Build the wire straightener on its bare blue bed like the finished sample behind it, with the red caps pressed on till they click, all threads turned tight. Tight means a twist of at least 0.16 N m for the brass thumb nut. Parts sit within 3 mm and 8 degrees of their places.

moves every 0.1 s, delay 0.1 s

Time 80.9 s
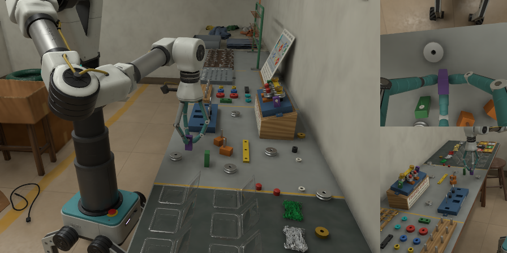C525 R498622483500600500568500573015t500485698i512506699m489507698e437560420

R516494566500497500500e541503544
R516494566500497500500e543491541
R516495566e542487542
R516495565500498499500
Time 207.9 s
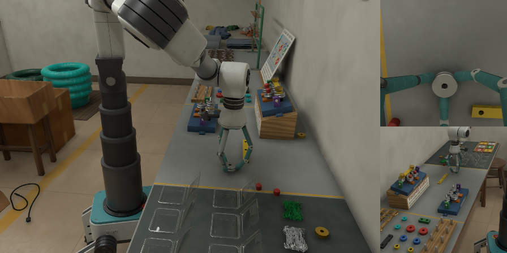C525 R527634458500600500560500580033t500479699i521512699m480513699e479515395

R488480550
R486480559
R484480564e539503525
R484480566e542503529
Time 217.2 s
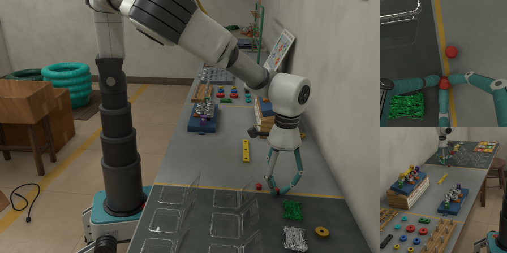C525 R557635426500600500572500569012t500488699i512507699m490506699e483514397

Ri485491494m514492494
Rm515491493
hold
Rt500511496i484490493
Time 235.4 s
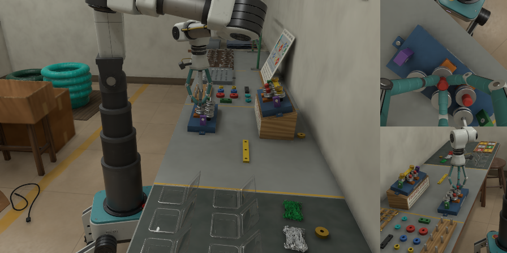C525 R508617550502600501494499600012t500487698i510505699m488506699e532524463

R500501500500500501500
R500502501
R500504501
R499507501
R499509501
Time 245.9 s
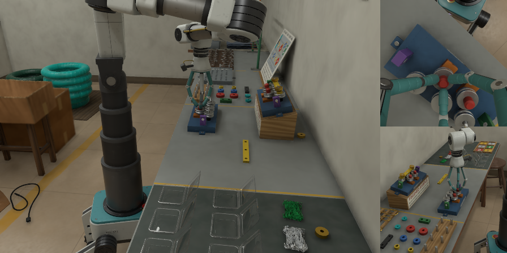C525 R509617551500600500493500600017t500485699i512507699m487507699e532524465

R503488534500476499500t500495500i505503500m495503500
R503496535500475499500t500495501i505502501
R502507528499481500500
R501514520500488500500
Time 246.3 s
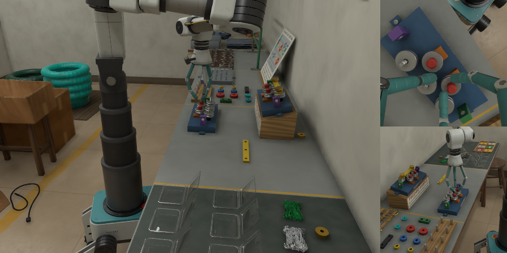C525 R510614561500600500467500594028t500480699i517510699m482510699e534521476

R500518510e499507510
R499516504e499506503
R500510501e499504500
hold
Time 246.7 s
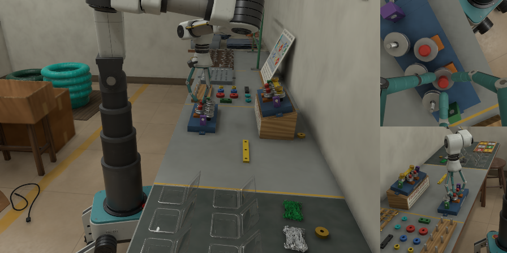C525 R511619564500600500461500592029t500479700i518510699m482511699e534523479

Rm500500501
hold
hold
Rt500506500i496498500m504497500
Rm505497500
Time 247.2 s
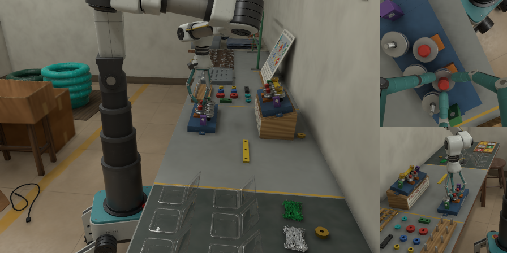C525 R511620564500600500461500592028t500479700i518510699m482510700e534523479

Rt500506500i496498500m505497500
Rt500503500i496498500m504498500
Rt500505499i495497499m506497498
Rt500508497i491495497m511494496
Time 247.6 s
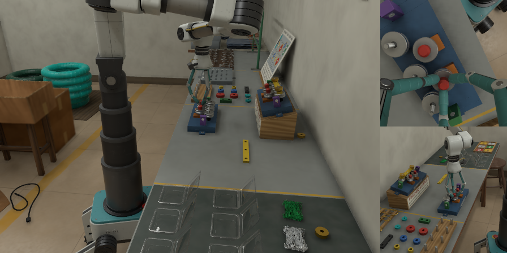C525 R511620564500600500461500592016t500486700i512507699m487507700e534523479

Rt500506498i495497498m507496497
R498499501i495497498m507495497
Ri494497498m508495497
Rt500506498
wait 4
R499498501
R499497501
R499496501
R499495501
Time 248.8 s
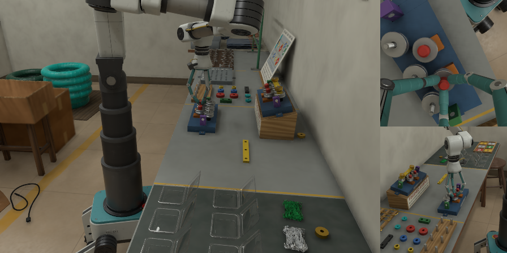C525 R511620564500600500461500592014t500487699i512507699m488507700e534523479

R499495501i493496497m508494497
Ri492496496m509493496
Rt500507497i491495496m510493495
Rt500508497i490495496m511492495
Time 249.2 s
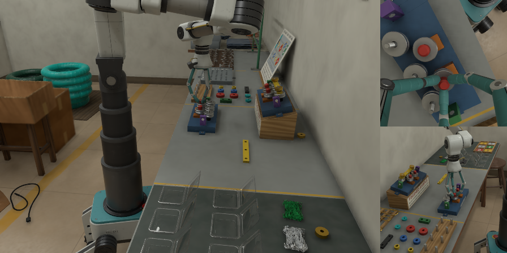C525 R511619565500600500461500592014t500487699i511507699m488507700e534523479

Rt500510496i488494495m513491494
Rt500512496i485492494m516490493
Rm516489493
R499500500
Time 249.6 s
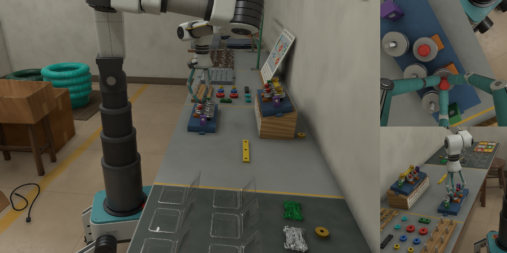C525 R511619565500600500461500592013t500488699i511507699m488507699e534523479

R499501500i485492494
R499502500m517489493
R499502501
hold
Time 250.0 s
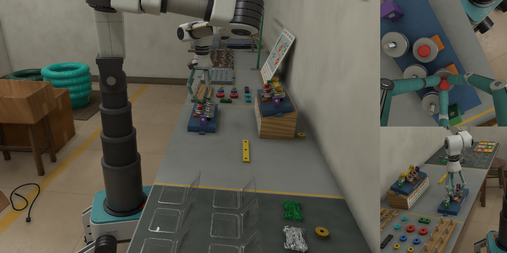C525 R511620564500600500461500592013t500488699i511506699m488507699e534524479

hold
Rt500508497i490495496m511493495
hold
Rt500508498
hold
Rt500504499i495498498m506496498
R499498501t500500499i500501500m500501500
R500494499t500499499i501501500m499501500
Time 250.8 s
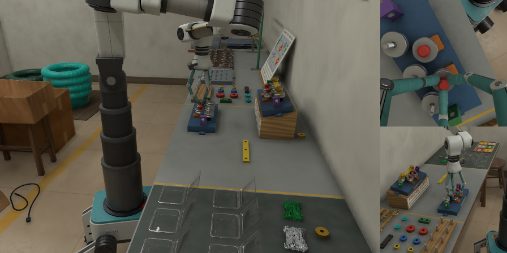C525 R511620564500600500461500592015t500486699i512507698m487507699e534524479

R501488497t500499500i501501500m499501500
R505484488t500498500i502501500m498501500
R511484476t500497500i502501500m498501500
R517486465t500496500i504502500m496502500
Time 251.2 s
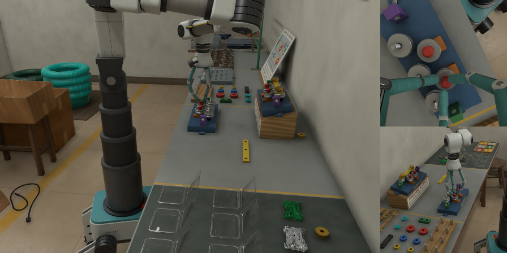C525 R512616561500600500461500592020t500484699i514508699m485508699e534521475

R521489457t500496501i504502501m497502500
R520492458
R516495465
R510497478t500499500
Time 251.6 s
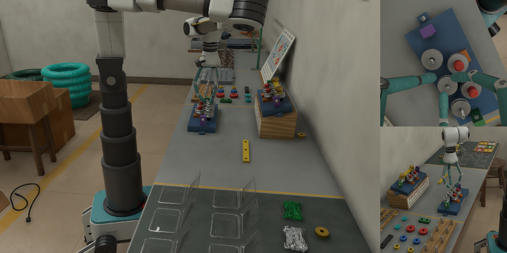C525 R519613547500600501461499592028t500480700i518510700m482510699e532517459

R505499490
hold
hold
hold
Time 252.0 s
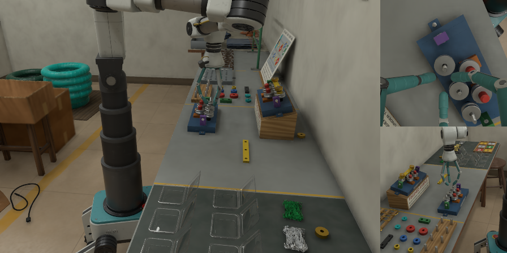C525 R520613544500600501461500592028t500479700i518510700m482510699e531517456

Ri501501500m499501500
Rt500489503i510506503m490506503
Rt500465506i531518506m470518506
Rt500445503i550529503m450529503
Rt500447497i551529496m449529496
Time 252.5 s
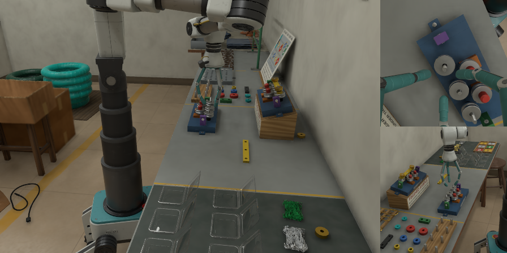C525 R520613544500600500461500592082t500451705i541524705m459524705e531517456

R498499500t500464494i532519494
Rt500483496m486508496
hold
hold
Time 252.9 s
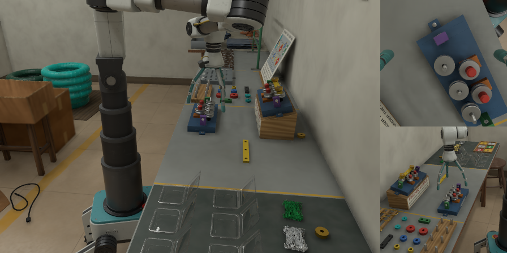C525 R520613544500600500461500592175t500404700i583548700m417548700e531517456

R503500493t500502500i498499500m502499500
R508501483t500508500i493496500m508496500
R516503468t500511500i491494500m510494500e490493467
R521505456t500511499i492495499m509495499
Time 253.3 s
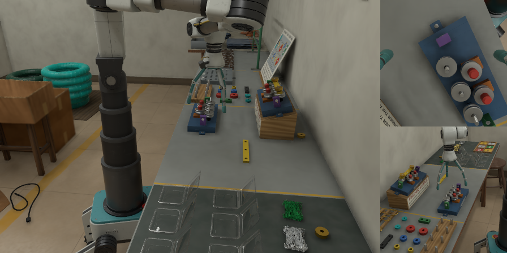C525 R522614541500600500461500592166t500410700i577545700m423545700e530516451

R525506448500501500500t500511499i492495499m509495499
R526506444t500512500i491495500m510494500
R527506443499502500500t500513500i490494500m511494500
R528506443499502500500t500513500i490494500m511493500
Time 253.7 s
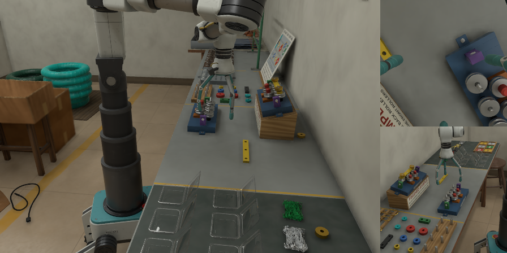C525 R530616523500600501461499592136t500427699i565538700m436537699e522514434

R528506444t500513500i490494500m510494500e473493457
R527507446500502499500t500513500i490494500m511494500
R524508450t500513500i490494500m511494500
R521511456t500512500i490494500m511494500
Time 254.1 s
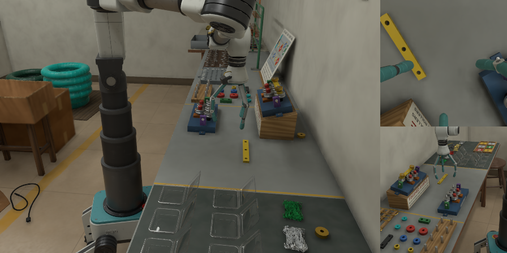C525 R539619504500600501464499593102t500445699i552530700m450529699e513513421

R517515462499501500500t500512495i490494500m511494500
R515519469t500512485i490494499m510494492
R512524476t500512474i490494488m510494481
R509528481t500512476i490494479m510494471
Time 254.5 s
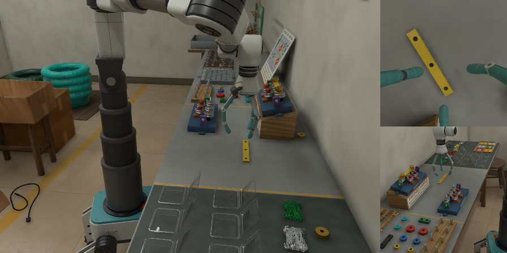C525 R545624491500600500464500593067t500463687i538522698m466520694e508515415

R506533487t500504487i490494472m508495478
R503535491t500503495i496498485m502498489e501513503
R501532496i498499491m501499498e503511505
R500526499t500500499i500500502m502499499
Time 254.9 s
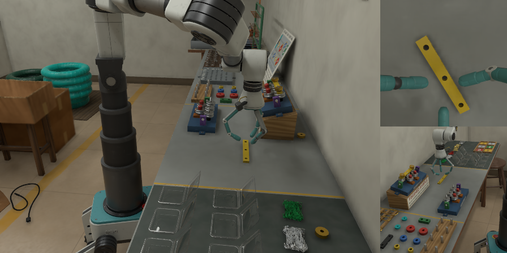C525 R547636486499600500465500594046t500471668i526515671m475514668e508519416

R499516500t500503498i496498498m506497498
Rt500501500i500501500m501500500
R499501501t500503499i498499497m502499499
Rt500499501i500500498m497502501
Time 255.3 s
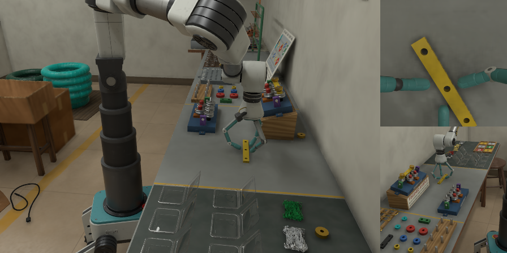C525 R547641486500600500465500593041t500473667i524514669m478513667e509521417

hold
Rt500498501
R499502501
R499509501
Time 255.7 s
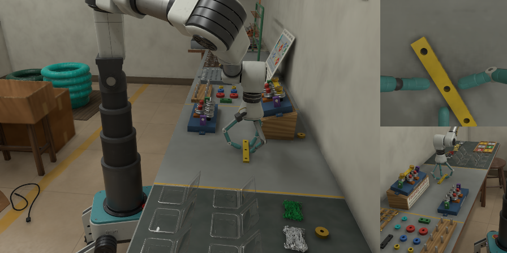C525 R547641486500600500465500594042t500472667i524514667m476514667e509521418

R499513501
hold
hold
hold
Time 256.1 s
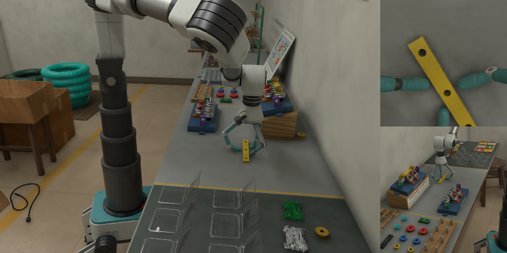C525 R547644486500600500465500594042t500473666i524514667m476514667e509523418

Rt500502501i498499500m502499500
Rt500507501i493496500m507496500
Ri494496500m506496500
Rt500502500i497498499m503498499
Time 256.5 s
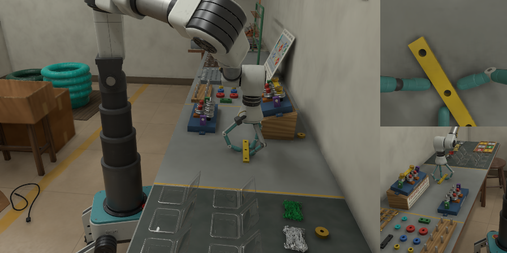C525 R547644486500600500465500594032t500477666i519511667m481512667e509523418

Rt500504498i494496497m506496497
Rt500506497i492495496m508496496
hold
Rt500505499i492496498m507498498
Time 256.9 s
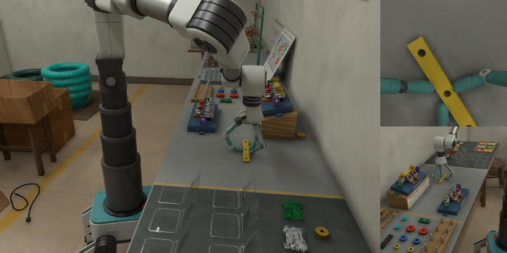C525 R547645486500600500465500594024t500482664i517509665m485507665e509523419

R499500501
Ri492496497
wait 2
R498493504
R496485509
R491477521
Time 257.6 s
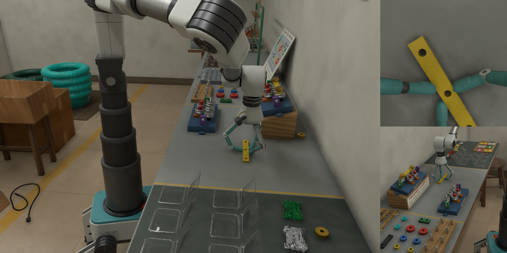C525 R547644486500600500465500594022t500483665i517510666m486506665e509522418

R485472534i492495496
R479472547
R476473556e521495526
R475474560i492494496
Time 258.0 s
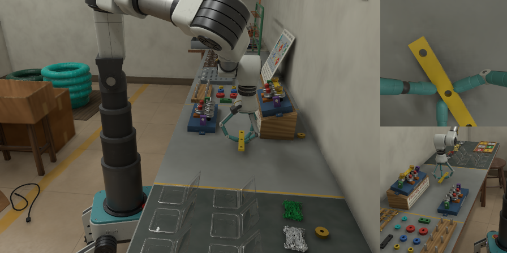C525 R543636498500600500465500594022t500483665i517510666m486506665e514521423

R474475561500499500500
R474477561
R473477561
R474477562i492495497e523497546
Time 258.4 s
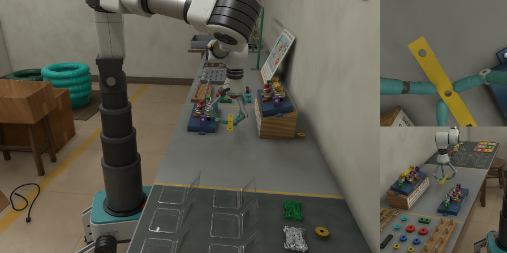C525 R535628518500600500464500593022t500483665i517510666m486506665e523521437

R473477561500499501500
R474478561
R474479560
R476484556501499500500
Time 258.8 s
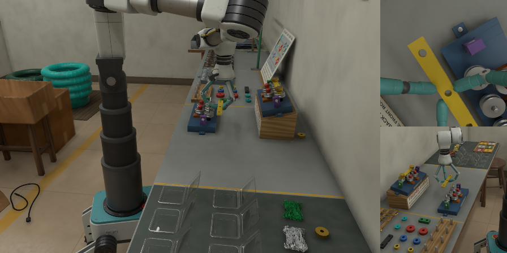C525 R527621539500600499463500593021t500483665i517510667m486505665e530520455

R479490548
R485500533
R491507520
hold
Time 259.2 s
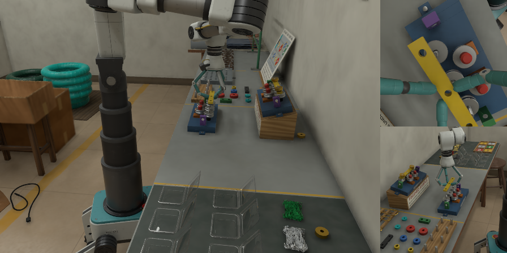C525 R521619554500600500462500593021t500483665i517510667m486505665e533522467

R498504503
hold
hold
hold
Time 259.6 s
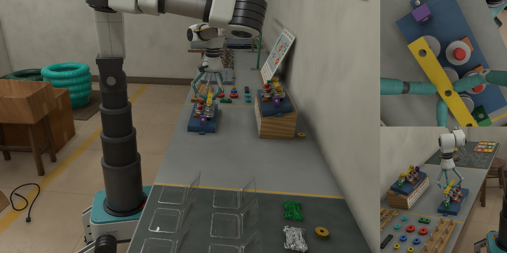C525 R521620555500600500462499593021t500483665i517510667m486505665e533523468

R499502501500500501500
R499504501500501501500
R499505501
R499504501
hold
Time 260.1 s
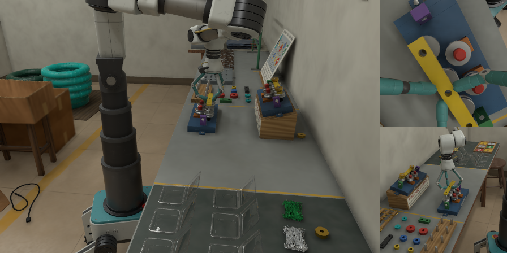C525 R521622555499600501463499593021t500483665i517510667m486505665e533524468

R498502500
R498502500
R499503500
R499503501
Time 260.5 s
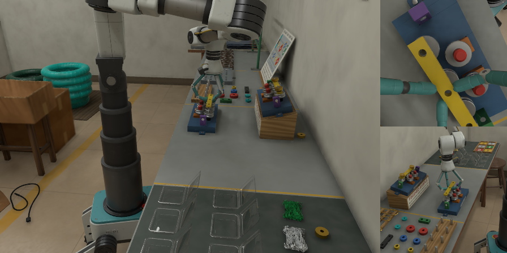C525 R520623555499600501463499593021t500483665i517510667m486505665e533525468

R499502501
R499501501
hold
hold
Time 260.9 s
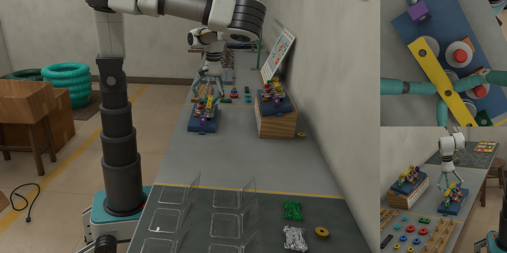C525 R520624555499600501463499593021t500483665i517510667m486505665e532526468

hold
R499504501
R499509501e499504500
R498513501e499505500
R499512501
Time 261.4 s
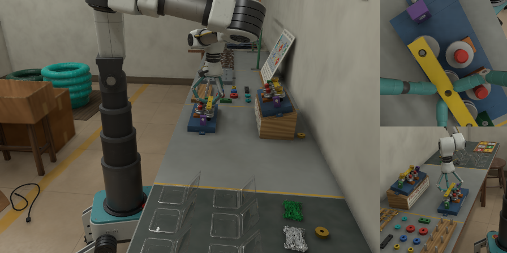C525 R520627555499600500463499593021t500483665i517510667m486505665e532527468

R499508501501500500500
hold
R499500500
hold
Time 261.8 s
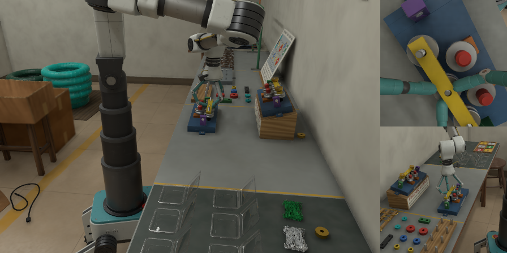C525 R520629555499600501463498593021t500483665i517510667m486505665e532528468

hold
hold
Rm504500498
R499497500t500499500i495497497m501502499
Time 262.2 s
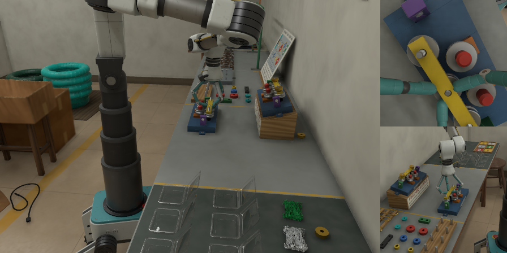C525 R520629555499600502463498593021t500483665i517510667m486505665e532528468

R500491498t500495501i501501499m495505501
R502483493t500491502i505503500m492507502
R506474481t500492503i506503501m492507503
R510470468499500499500i504502501m495503501
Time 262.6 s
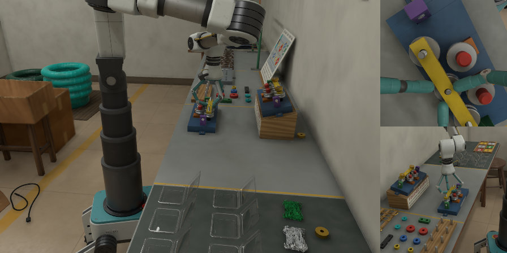C525 R521626554499600502463498593034t500476666i520512667m480511667e532525465

R513470457t500499500
R514472454498500499500
R512478460
R509484470e492483470
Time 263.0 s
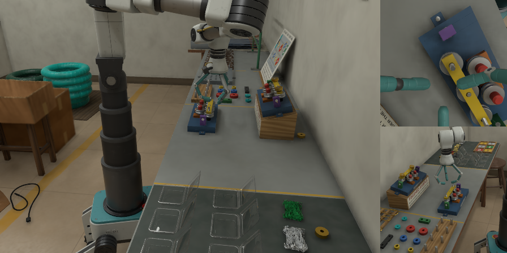C525 R525617540500600501463499593040t500473667i523513667m477513667e529518450

R505491484
hold
R499498499
hold
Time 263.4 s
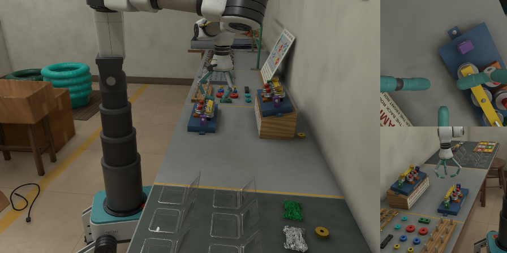C525 R527614534500600500463500593040t500473667i523513667m477513667e528515446

R499499501500500499500
R499499501
hold
hold
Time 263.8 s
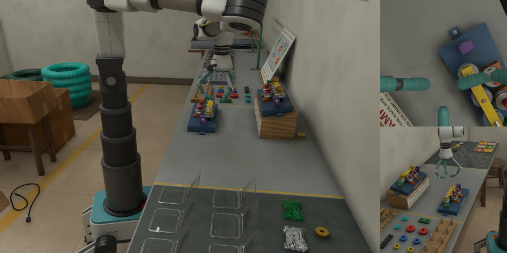C525 R527614534500600500463500593040t500473667i523513667m477513667e528515446

Rt500497504i502501504m498502504
Rt500482518i514509518m486509518
Rt500457529i536521529m464521529
Rt500445524i544525525m457525525
Rt500457511i535520512m465520512
